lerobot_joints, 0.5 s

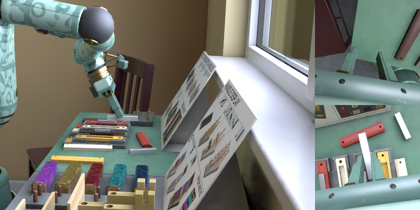R joints 91 26 -111 117 74 -97 142, 465 -101 96, 46 -9 -88, -18 -98 0, 15. L joints 67 57 -75 112 101 -103 73, 436 275 89, 0 1 -100, -22 -97 -1, 40. Torso joints 294. Camera 235 -1672 460, 21 95 -21, 98 -21 4
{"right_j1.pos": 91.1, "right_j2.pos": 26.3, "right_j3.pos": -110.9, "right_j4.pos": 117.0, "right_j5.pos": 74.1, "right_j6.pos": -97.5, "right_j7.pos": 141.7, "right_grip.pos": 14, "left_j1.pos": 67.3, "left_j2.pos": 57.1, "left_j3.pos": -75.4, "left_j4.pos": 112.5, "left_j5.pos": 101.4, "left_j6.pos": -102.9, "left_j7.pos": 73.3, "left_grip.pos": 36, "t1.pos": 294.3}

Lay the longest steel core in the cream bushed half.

{"right_j1.pos": 86.9, "right_j2.pos": 7.6, "right_j3.pos": -111.2, "right_j4.pos": 107.7, "right_j5.pos": 79.7, "right_j6.pos": -105.3, "right_j7.pos": 156.2, "right_grip.pos": 0, "left_j1.pos": 67.4, "left_j2.pos": 57.2, "left_j3.pos": -75.4, "left_j4.pos": 112.6, "left_j5.pos": 101.5, "left_j6.pos": -103.0, "left_j7.pos": 73.4, "left_grip.pos": 36, "t1.pos": 293.9}
